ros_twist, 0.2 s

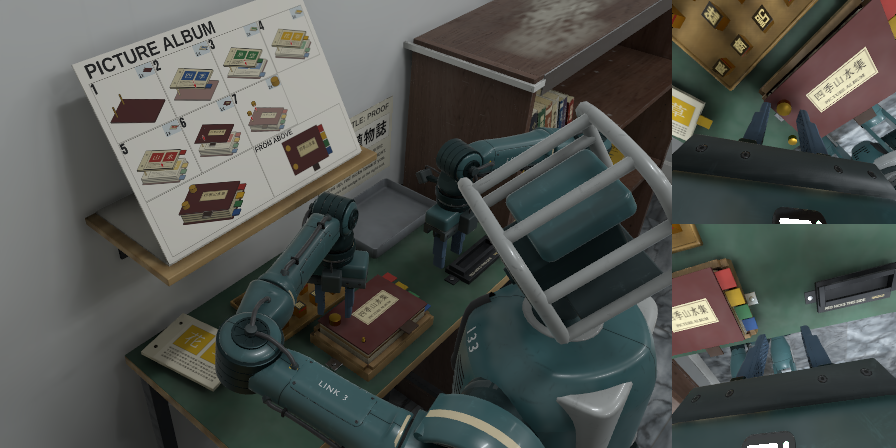R 297 -265 119, 0 0 -100, -17 -98 0, 46. L 413 -49 92, 0 0 -100, -91 -41 0, 38. Base. Camera -75 708 970, 43 -67 -61, -84 -54 0

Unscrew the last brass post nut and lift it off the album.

right_twist: {linear: {x: 0.000, y: 0.000, z: 0.000}, angular: {x: 0.00, y: 0.00, z: 0.00}}
right_gripper: {position: 0.046}
left_twist: {linear: {x: -0.001, y: 0.001, z: -0.060}, angular: {x: 0.00, y: 0.00, z: 0.00}}
left_gripper: {position: 0.038}
cmd_vel: {linear: {x: 0.000, y: 0.000}, angular: {z: 0.00}}
